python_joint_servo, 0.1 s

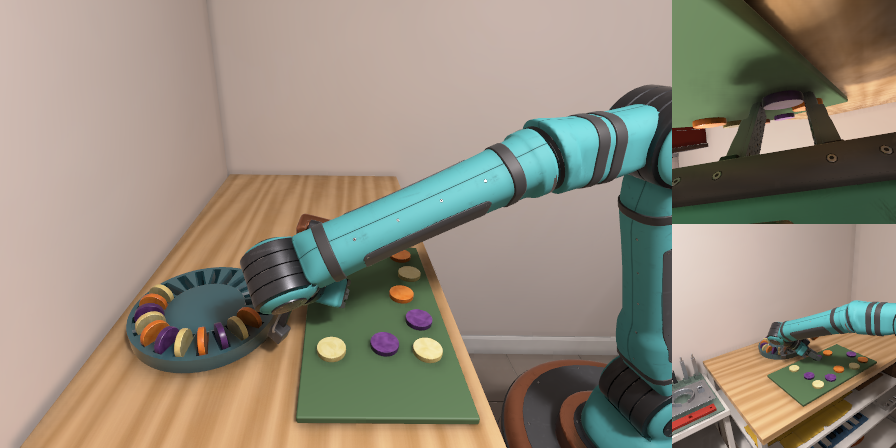R joints -8 18 94 -41 99 129, 733 -56 29, -34 -70 -63, 90 -44 0, 43. Base. Camera 757 515 455, -5 -89 -45, -100 5 1
arm.servo_j([-0.132, 0.313, 1.648, -0.711, 1.722, 2.246])
arm.gripper.move(0.043)
base.move(0.000, 0.000, 0.000)

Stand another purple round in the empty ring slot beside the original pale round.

arm.servo_j([-0.103, 0.303, 1.569, -0.625, 1.706, 2.201])
arm.gripper.move(0.039)
